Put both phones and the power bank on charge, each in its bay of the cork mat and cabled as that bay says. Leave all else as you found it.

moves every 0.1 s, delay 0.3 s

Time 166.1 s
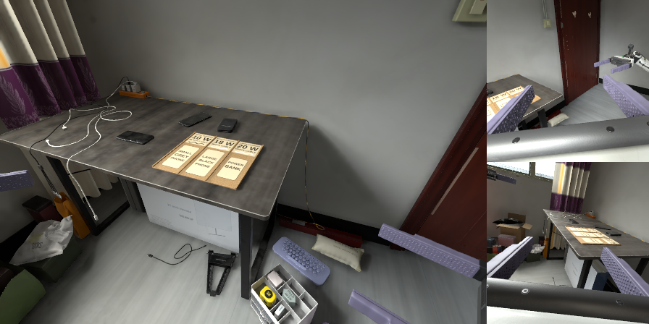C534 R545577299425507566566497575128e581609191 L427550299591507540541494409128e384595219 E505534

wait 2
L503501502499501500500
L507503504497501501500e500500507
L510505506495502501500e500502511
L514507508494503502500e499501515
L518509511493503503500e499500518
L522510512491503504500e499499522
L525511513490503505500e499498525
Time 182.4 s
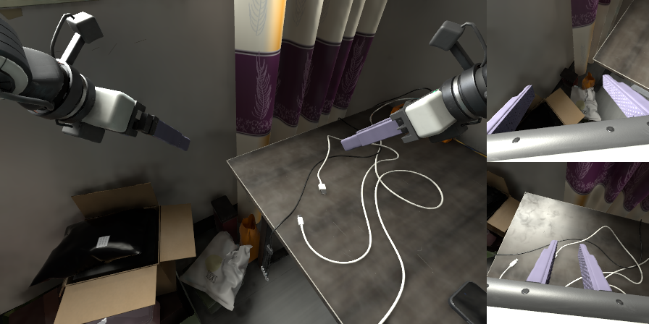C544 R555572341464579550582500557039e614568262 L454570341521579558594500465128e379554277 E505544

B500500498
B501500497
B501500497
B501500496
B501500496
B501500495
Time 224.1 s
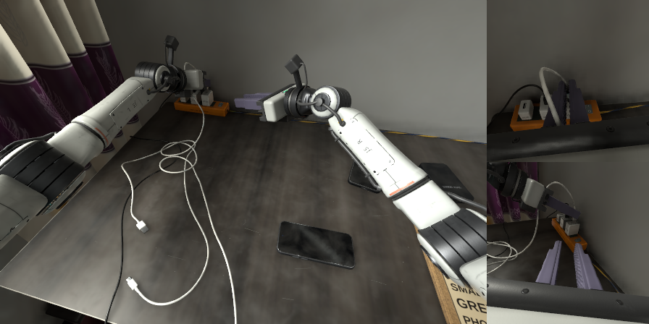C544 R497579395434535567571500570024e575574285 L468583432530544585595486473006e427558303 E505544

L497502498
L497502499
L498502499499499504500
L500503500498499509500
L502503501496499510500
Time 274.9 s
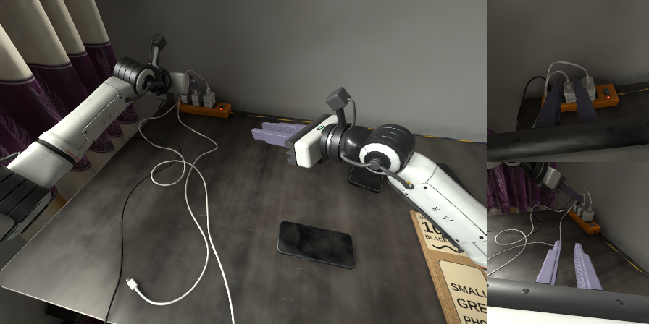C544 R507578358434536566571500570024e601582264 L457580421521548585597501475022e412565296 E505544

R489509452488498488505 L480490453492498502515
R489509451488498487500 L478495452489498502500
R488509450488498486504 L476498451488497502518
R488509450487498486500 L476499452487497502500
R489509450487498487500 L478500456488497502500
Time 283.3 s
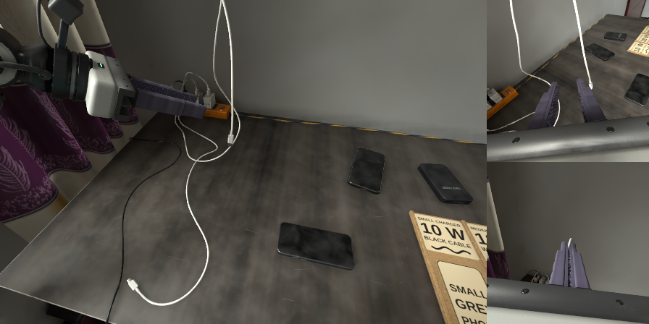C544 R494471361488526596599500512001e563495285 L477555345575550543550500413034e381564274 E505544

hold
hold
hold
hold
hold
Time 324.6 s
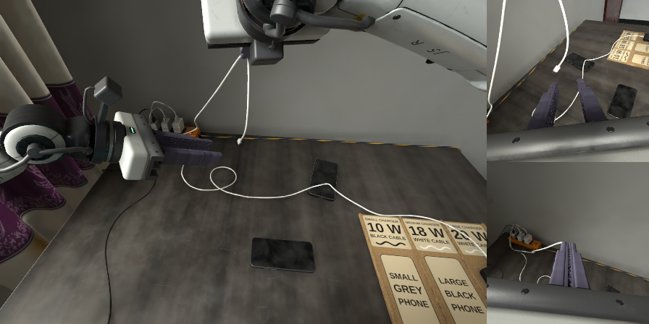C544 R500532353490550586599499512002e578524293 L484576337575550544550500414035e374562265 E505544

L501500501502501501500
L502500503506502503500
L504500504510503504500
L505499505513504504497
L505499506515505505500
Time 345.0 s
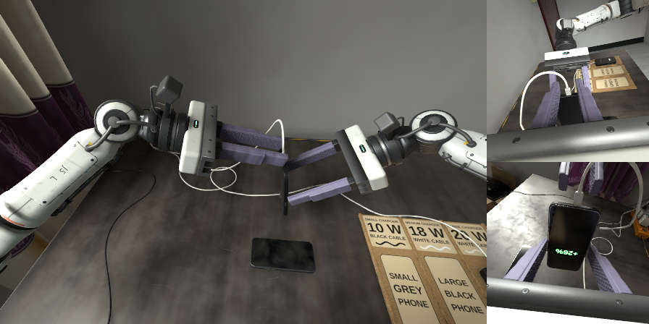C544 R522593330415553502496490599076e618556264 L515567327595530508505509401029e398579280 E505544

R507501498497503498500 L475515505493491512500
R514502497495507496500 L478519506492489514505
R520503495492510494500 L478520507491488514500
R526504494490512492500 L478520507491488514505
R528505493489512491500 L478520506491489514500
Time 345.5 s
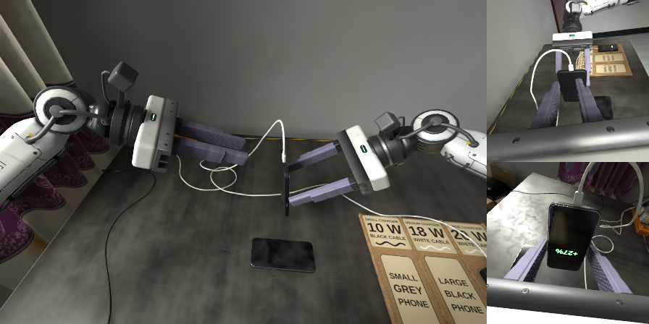C544 R523594329417555503498492600076e619555263 L498569328589543515515503401029e385572274 E505544

R530505493488513490500 L477519506492489515500
R530505492488513490500 L476520506492488515500
R530505492488513491500 L477519505492488514503
R530505492488514490500 L477519505491489514500
R530505492489514490500 L477519505491489515500
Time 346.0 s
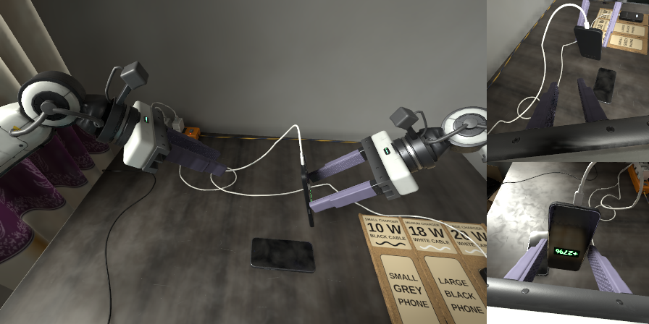C544 R537597326428569509521509597076e625548256 L485580332570568523537494407036e382564276 E505544

R530505492489513490500 L476519504492488515500
R530504491488513491500e503488496 L476518504492488515500
R530504491488514491500e502489497 L476518504491489514500
R530504491488514490500 L477517504491489514500
R530504491488513490500 L478515503492490513500
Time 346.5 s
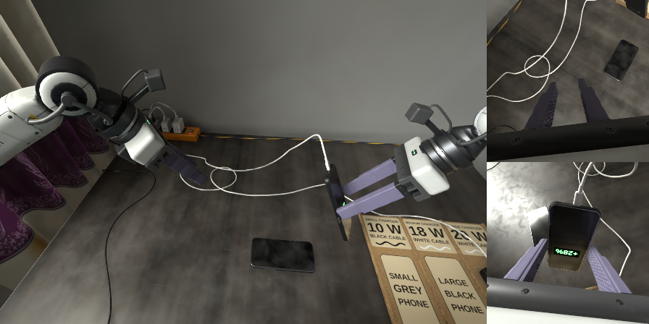C544 R554600322445583509548523585076e628543251 L472591334543587523559493419039e385560281 E505544

R530504491489513490500 L481513502494491511500
R530504490489514490500 L487509501496494508500
R530504490488514490500 L493505501498496505500
R530503490488513490500
R529503490488513490500
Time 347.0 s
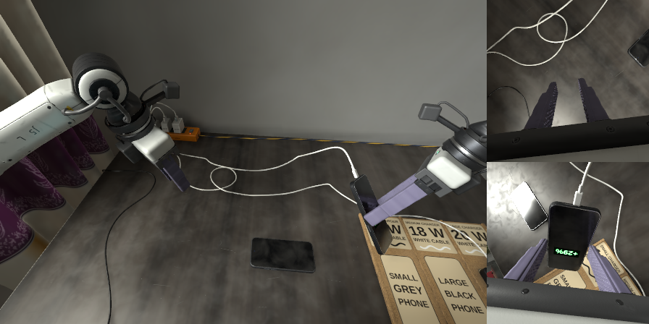C544 R570602317463593500572529563076e629539249 L460600336516598515575498433039e390558287 E505544

R529503490489514490500
R529503490489514490500 L500500500
R529503489488513490500
R529502489488513490500
R529502489489513490500
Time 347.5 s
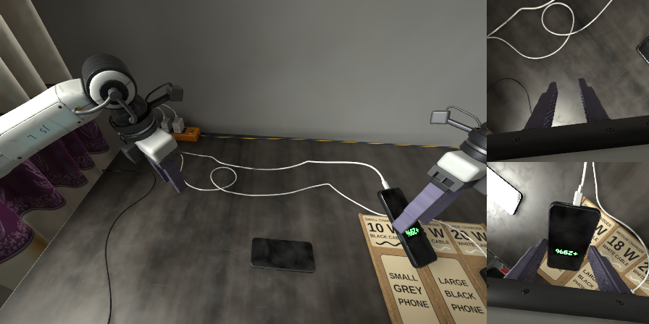C544 R587604311479597487591524534076e629538250 L458601337511598514577500436039e391558288 E505544

R529503489489513490500
R527504488489513491500e497498507
R522505486490511492500e499497503
R516507485493508494500
R509511482496505496500
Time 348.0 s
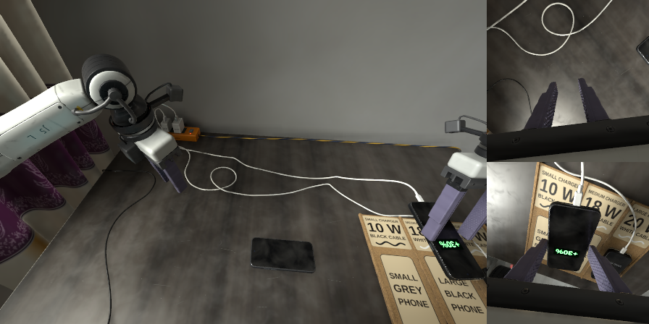C544 R603606305492595469599511506076e627537253 L458601337511598514577500436039e391558288 E505544

R503515478498502498500
R500517476499501499500
R498517476
R497516477
R498513481
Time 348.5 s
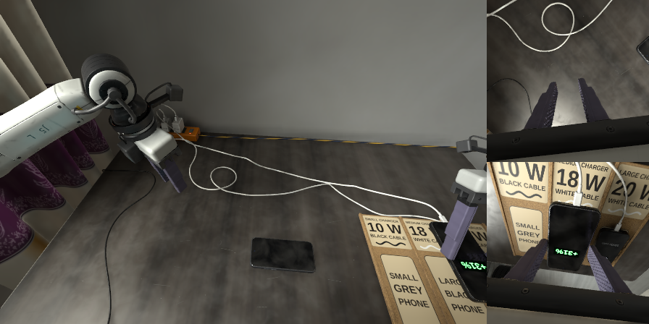C544 R610612295496591459600501492076e629538251 L458601337511598514577500436039e391558288 E505544

R499509488
hold
R500500499
hold
hold
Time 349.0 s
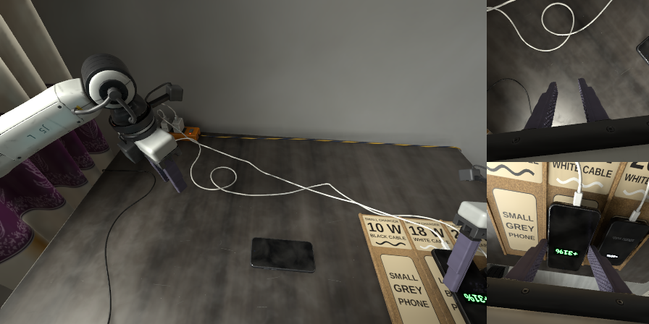C544 R610620285496591458600500491076e632540243 L458601337511598514577500436039e391558288 E505544

hold
hold
R500505500
R500511499499500500500
R500513499498500500500
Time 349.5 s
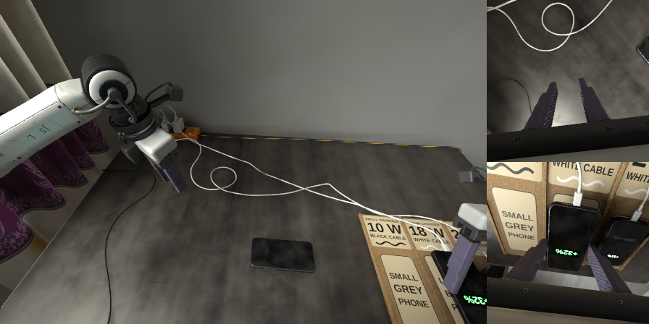C544 R610620284496591458600501491076e632540242 L458601337511598514577500436039e391558288 E505544

R499512500
R499507500
R500502500500500500512
hold
hold
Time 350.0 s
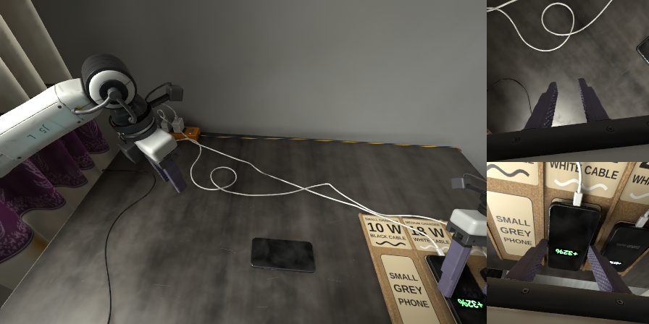C544 R609625284496590456600500491076e631542244 L458601337511598514577500436039e391558288 E505544

hold
hold
hold
hold
hold
R500492500
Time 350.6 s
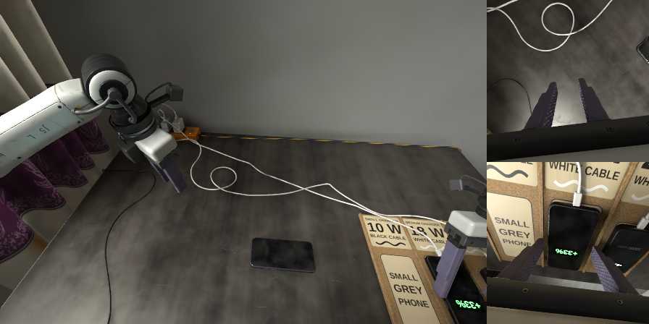C544 R610626284496590456600500491088e631542245 L458601337511598514577500436039e391558288 E505544

R500482500
R500470502
R500460504
R499455506
R496456507501499500494
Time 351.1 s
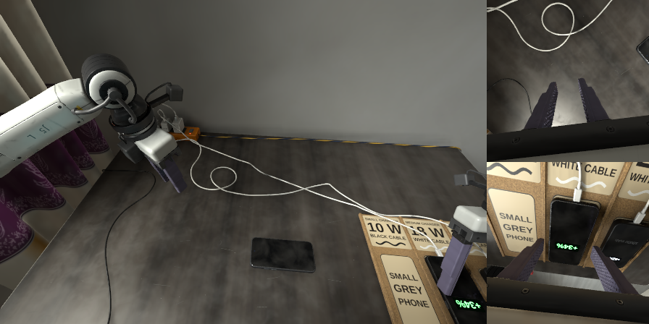C544 R610620284496590457600500491088e631541244 L458601337511598514577500436039e391558288 E505544

R486465511504496501500
R475476514507493502484e497491507
R464489517510489504500e497492508
R456498519513487505491
R452501520514486505500
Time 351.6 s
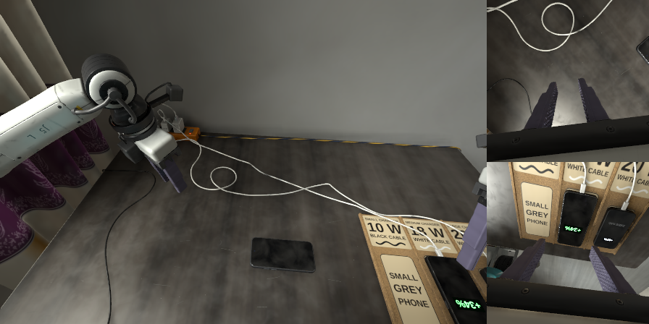C544 R605599289497592461600502495074e632536244 L458601337511598514577500436039e391558288 E505544

R451501520515486505490
R450502520515486505500
R450501520515486505491
R450501521515486505500
R450500521515487506500e490499518
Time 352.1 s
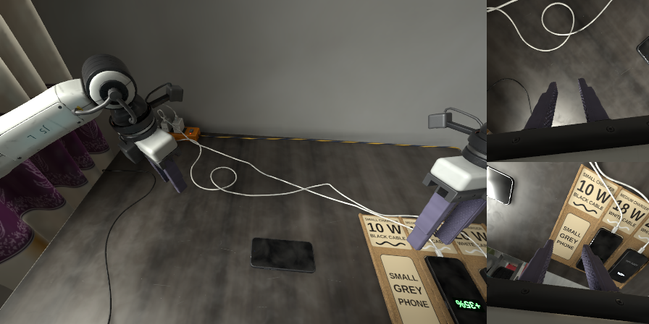C544 R581598299496599485597507522053e629534249 L458601337511598514577500436039e391558288 E505544

R450500520515486506500e489498518
R450500520515486505500
R452500519514487505500
R456499517513488505500
R467499512510491504500
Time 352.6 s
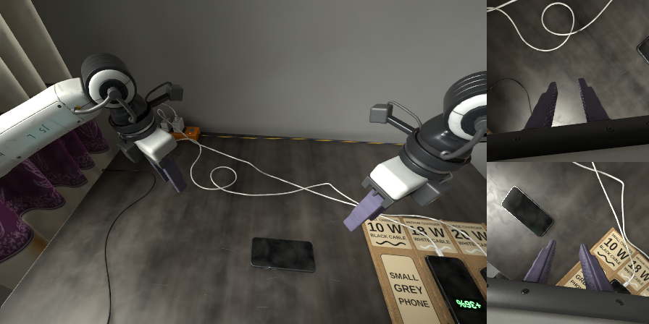C544 R553597311488599511587505549044e624533260 L458600337511598514577500436039e391557288 E505544

R479499508507494502500
R490500505504497501500
hold
R500500500500500501500
hold
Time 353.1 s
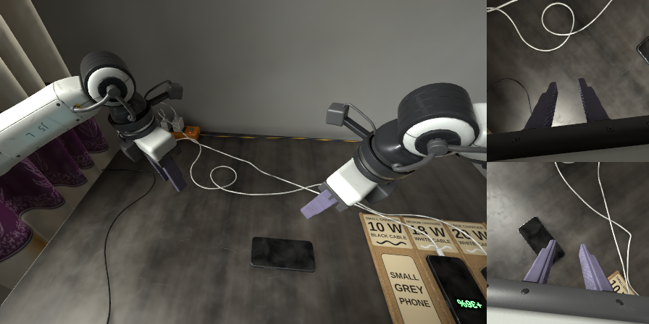C544 R534597318479594526577499564044e617535269 L458600337511598514577500436039e391557288 E505544

B500500501
B500500511
B500500529
R499500500 L499500500 B500500544
R498500500 L498500500 B500500548
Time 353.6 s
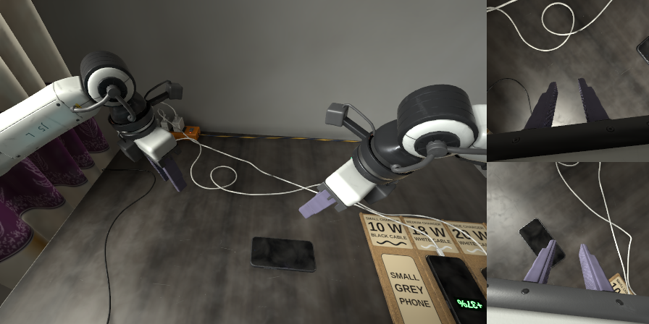C544 R534597318478594526577500564044e617535268 L458600337511598514577500436039e392557288 E505544

B500500540
B500500524
hold
R502500500 L502500500
hold
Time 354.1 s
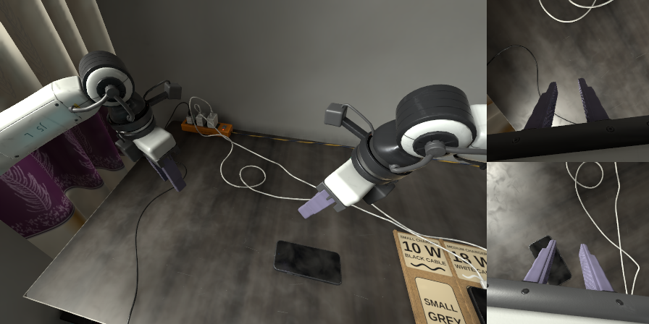C544 R534597318478594526577500564044e618535268 L458600337511598514577500436039e392557289 E505544

hold
hold
hold
hold
hold
hold
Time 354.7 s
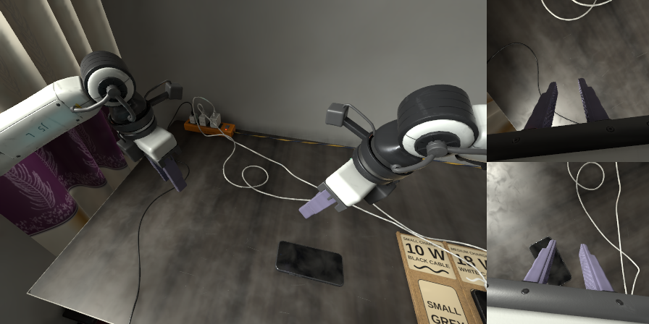C544 R534597318478594526577500564044e617535269 L458600337511598514577500436039e391557288 E505544

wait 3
R492501498501499501500 L497499505502498499500
R483503496501498502500 L494498511505496498500
R471505493502496503500 L490497518508493496500
R461507491504495504500 L486497524510490495500
R454509489504494505500 L483496528512489494500
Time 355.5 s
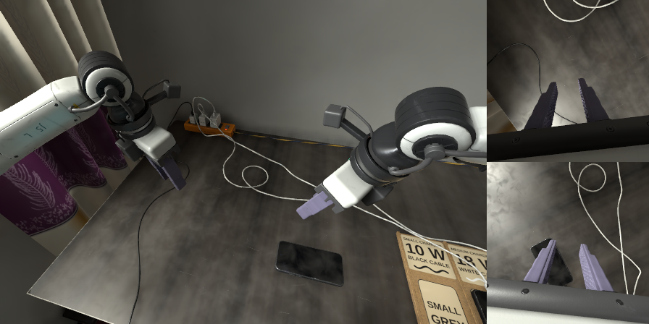C544 R532597317477594527576500565044e617535269 L458600338512598516578501438039e391557288 E505544

R451509489504493506500 L482494530513489494500
R450509489504493506500e473509521 L482494530513488494500
R450508488504493506500 L482494531514488494500
R450508488505493506500 L482494531514488494500
R450508488505493506500 L482494530513488494500
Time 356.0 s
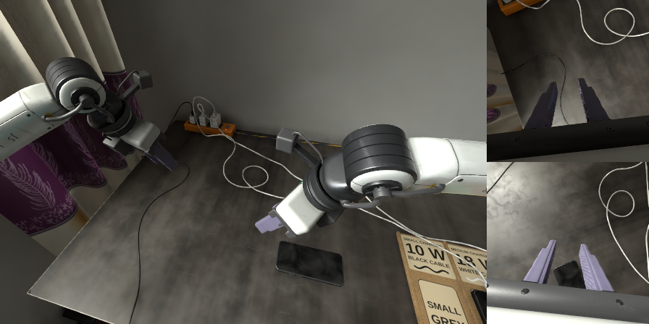C544 R509601312466589530568502573044e607540279 L449597352516591539589504454039e384558281 E505544

R451509488504493506500 L482494528513489494500
R451509488504493506500 L483495526512490495500
R450508488504493506500e464516510 L487496519509492496500
R450508488504493506500e464514508 L491496513506495497500
R451508487505493506500e463517505 L495498507503497499500
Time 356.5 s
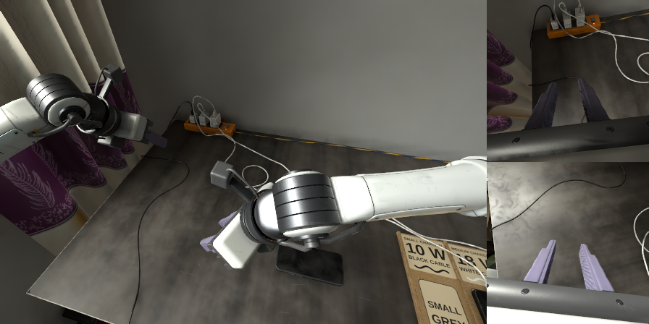C544 R481606305453583531558502581044e590548289 L439594369515576563597502475039e379559274 E505544

R452509488505494506500e464518503 L499500502
R454509489504494506500
R458511491503494505500
R469516495502496503500
R480520499502498502500
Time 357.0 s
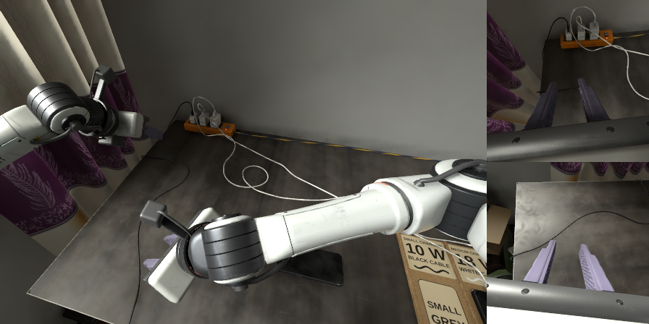C544 R454611299441574531547501588044e569557293 L436593374512571569598500483039e378561273 E505544

R489520502
R494517502
R497509502
R499503501
hold
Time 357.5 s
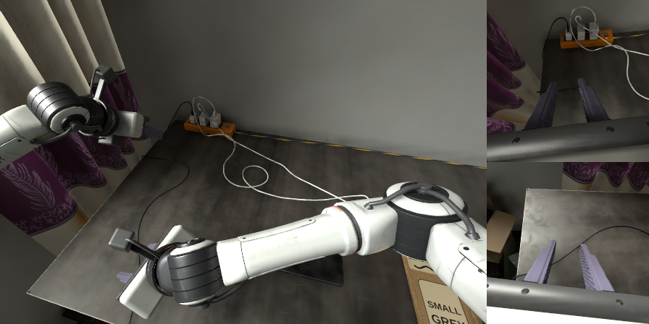C544 R441620297436571530543500591044e557566291 L436593374512571569598500483039e378561273 E505544

hold
hold
hold
R500505499500500500486
R500511498
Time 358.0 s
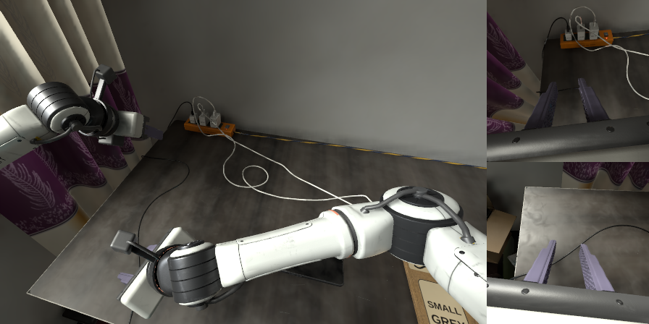C544 R440622297436571530542500591044e557567290 L436593374512571569598500483039e378561273 E505544

R499513499e499504498
R499511499
R500506500
hold
hold
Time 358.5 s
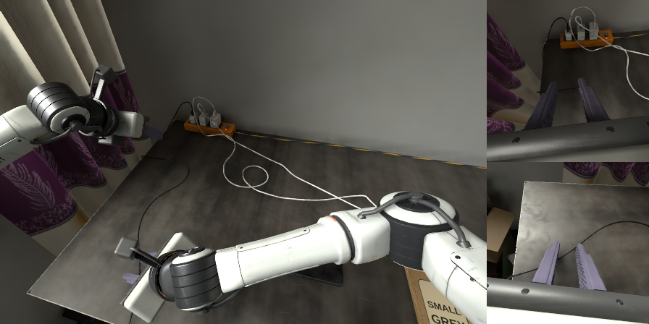C544 R440626297436571530542500591030e557569289 L436593374512571569598500483039e378561273 E505544

R500501500500500500470
hold
hold
hold
hold
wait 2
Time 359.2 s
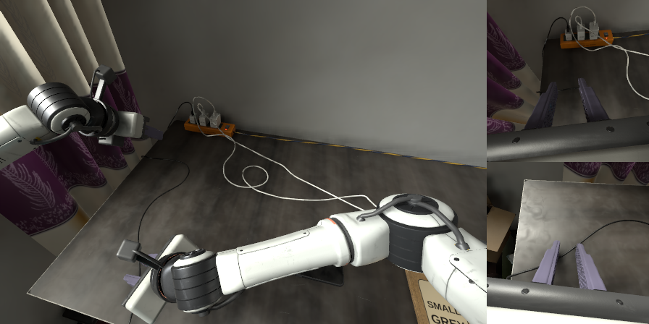C544 R440627297436570530542500591026e557570289 L436593374512571569598500483039e378561273 E505544

hold
L499499500
L497496501
R500499501 L494490502
R501493502 L490484503
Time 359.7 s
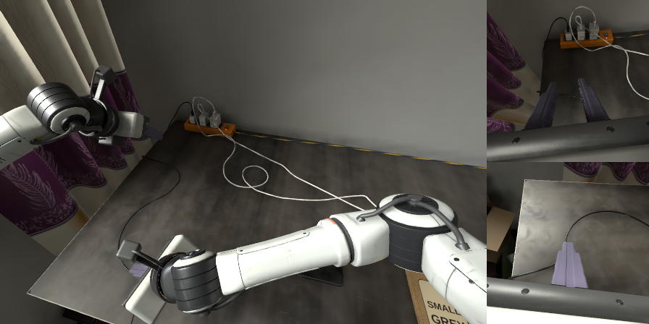C544 R440627297436570530542500591000e557570289 L436593374512571569598500483039e378561273 E505544

R503483503500501500500 L488480503
R505469505500503500500 L489482502
R506458507501504501500 L492487502
R508453509501504501500e505474509 L496494501
R509450509501504501500e504471509
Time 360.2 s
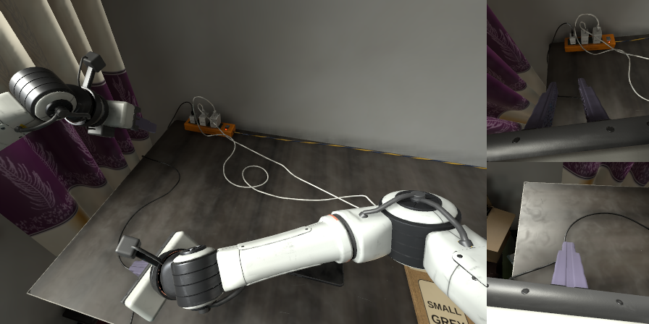C544 R441624297436571531543500590000e557568290 L432586375512571569598500482039e377558272 E505544

R508448509501504500500e503472508
R508449509501504500500e503472507
R509449509501505501500e504470506
R509449509501505501500
R508449509501504501500
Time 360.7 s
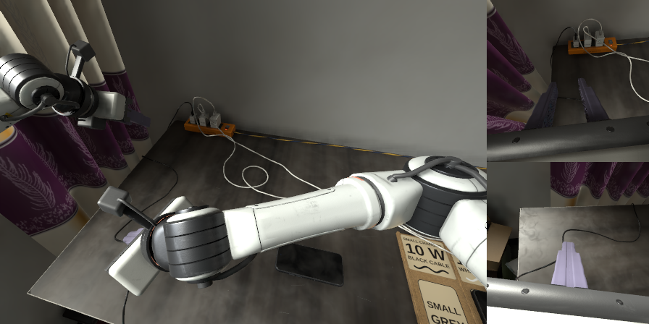C544 R445598302438569536550499587000e560555294 L430583375512571569598500483039e376557272 E505544

R509449510501505501500
R512451512502506501500
R515453515502508501500
R519456520502511502500
R523459524503513502500
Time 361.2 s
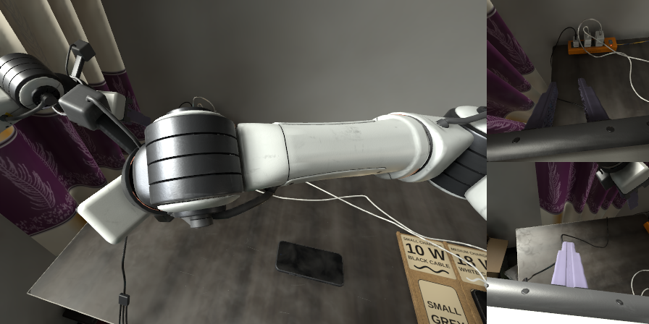C544 R450569307440568543557499582000e562539296 L430583375512571569598500483039e376557272 E505544

R527460526504514502500
R528460527504514502500 L501499500
R528461527503515502500 L506499497501503499500
R528461526503515502500 L513498492502506499500
R528460526504515503500 L521497485503510498500
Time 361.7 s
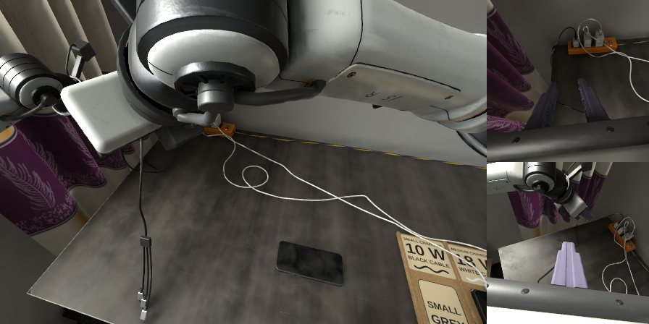C544 R461545318449563558573497568000e566526295 L430583375512571569598500483039e376557272 E505544

R529460526504515503500 L530496480504514498497
R529461526504515502500 L535495476504516497500
R529460526503515502500 L537496475504517497500
R529460526503515502500 L538495474504518497500
R528461525504514502500 L538495474504518496500
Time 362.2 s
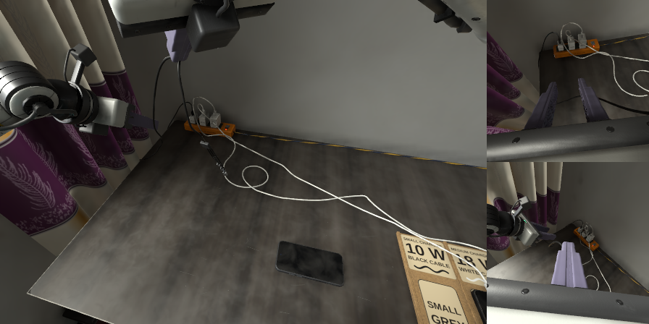C544 R477524333464557574589497545000e570515293 L440581369524567570595499468039e374556269 E505544

R526465522504513502500 L538495473504518496500
R522470519503511502500 L538495473504518497500e498498497
R516478514502507501500 L537495473504517497500
R510485509502504500500 L536494473504517497500
R507489506 L536495474504517497500
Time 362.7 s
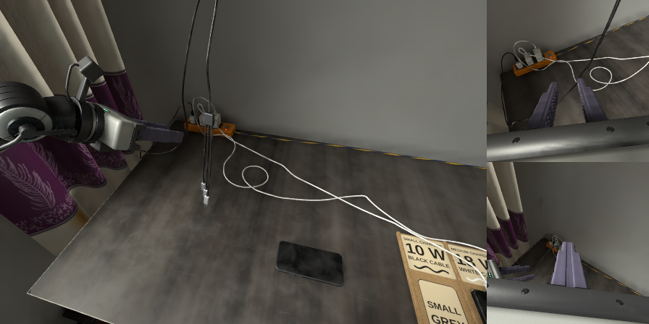C544 R493503346484552584598499520000e570504288 L460579355550560562579497439036e372557264 E505544

R506491506 L532496476504516497500
R506491506 L525497481503512497500
R506491505 L516497488502508498500
L508499494
R501498501
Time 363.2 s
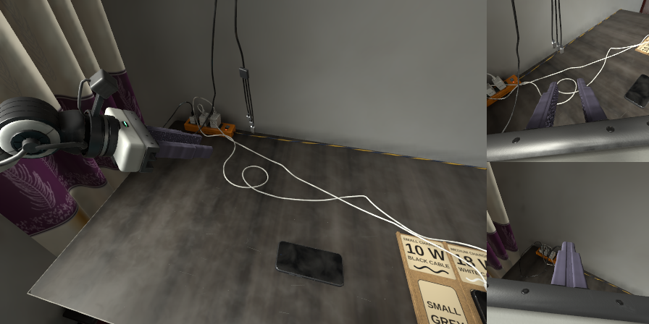C544 R499494352490550586599499512000e569500286 L480576340571552548556500417036e373558265 E505544

hold
R500500500
hold
hold
hold
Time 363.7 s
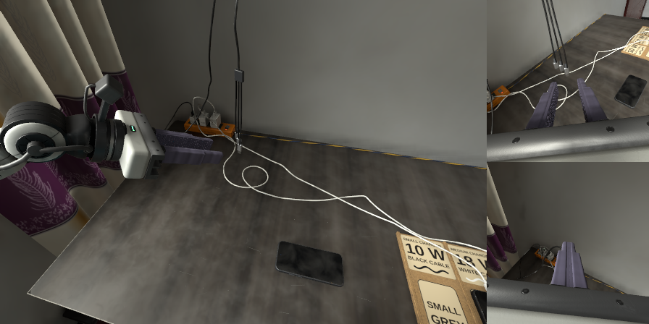C544 R500492353490550586599499512000e570499286 L484576337575550543550500413036e373560266 E505544

hold
hold
hold
hold
hold
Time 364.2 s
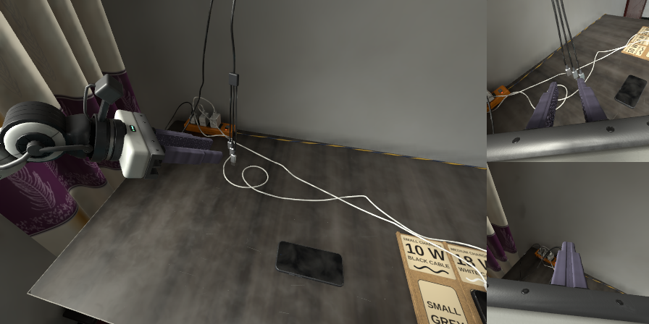C544 R500492353490550586599499512000e570499286 L484576337575550543550500413036e373560266 E505544

hold
hold
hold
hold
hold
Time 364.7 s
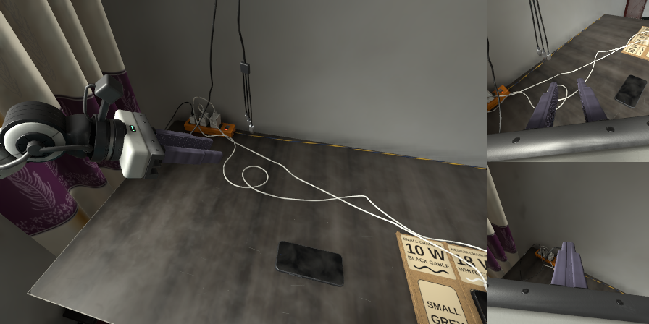C544 R500492353490550586599499512000e570499286 L484576337575550543550500413036e373560266 E505544

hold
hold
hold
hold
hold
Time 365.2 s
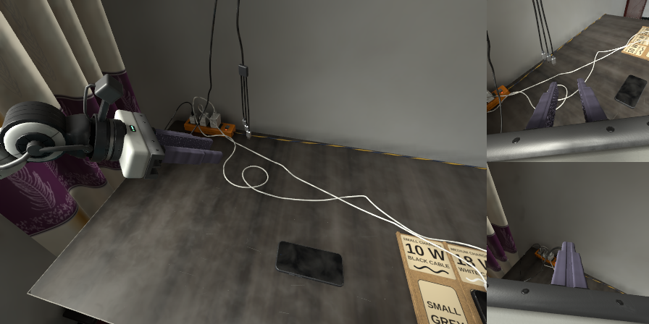C544 R500492353490550586599499512000e570499286 L484576337575550543550500413036e373560266 E505544

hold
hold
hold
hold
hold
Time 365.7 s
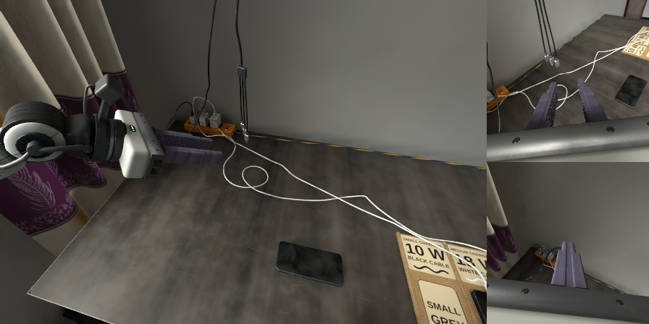C544 R500492353490550586599499512000e570499286 L484576337575550543550500413036e373560266 E505544

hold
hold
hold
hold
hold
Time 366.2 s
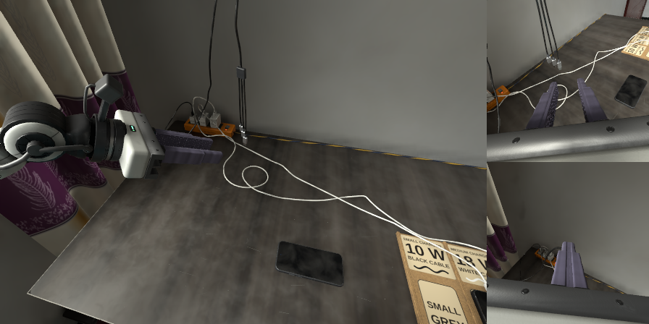C544 R500492353490550586599499512000e570499286 L484576337575550543550500413036e373560266 E505544

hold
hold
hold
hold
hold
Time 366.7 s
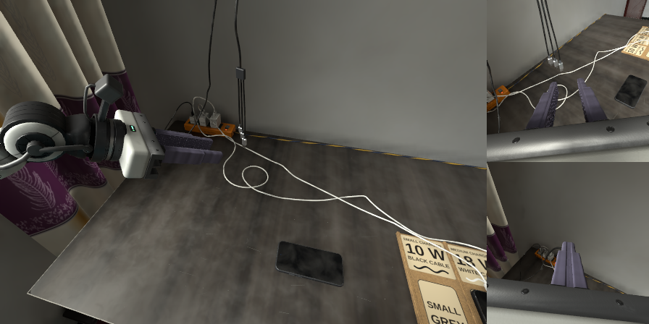C544 R500492353490550586599499512000e570499286 L484576337575550543550500413036e373560266 E505544

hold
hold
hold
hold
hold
